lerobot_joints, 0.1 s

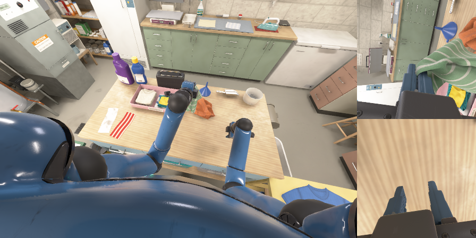R joints 5 5 106 1 -96 -94, 511 -250 103, 25 0 -97, 97 -2 25, 39. L joints -25 13 133 -14 -81 -78, 578 42 413, 90 -15 -40, -40 1 -91, 6. Torso joints 840. Base. Camera 97 14 851, 52 11 -85, 21 -98 0
{"right_j1.pos": 5.1, "right_j2.pos": 4.5, "right_j3.pos": 105.6, "right_j4.pos": 1.2, "right_j5.pos": -95.7, "right_j6.pos": -93.7, "right_grip.pos": 41, "left_j1.pos": -25.2, "left_j2.pos": 13.4, "left_j3.pos": 132.8, "left_j4.pos": -14.4, "left_j5.pos": -80.9, "left_j6.pos": -77.9, "left_grip.pos": 7, "t1.pos": 839.6, "forward.pos": 0.0, "left.pos": 0.0, "turn_left.pos": 0.0}

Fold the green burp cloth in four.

{"right_j1.pos": 5.1, "right_j2.pos": 4.5, "right_j3.pos": 105.6, "right_j4.pos": 1.2, "right_j5.pos": -95.7, "right_j6.pos": -93.7, "right_grip.pos": 41, "left_j1.pos": -25.0, "left_j2.pos": 13.3, "left_j3.pos": 132.8, "left_j4.pos": -14.1, "left_j5.pos": -80.7, "left_j6.pos": -78.1, "left_grip.pos": 5, "t1.pos": 839.6, "forward.pos": 0.0, "left.pos": 0.1, "turn_left.pos": 0.0}
